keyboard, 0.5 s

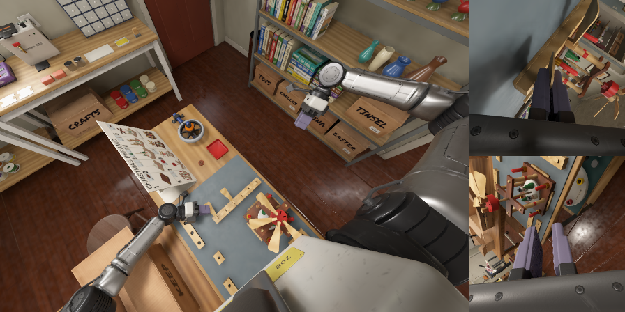R 253 503 336, -36 76 -54, 18 63 76, 16. L -129 780 42, 91 39 12, 33 -88 33, 1. Base. Head -35 68. Camera 833, 0 93 38, 100 0 0

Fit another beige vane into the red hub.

L> d6 r69 e2 x1
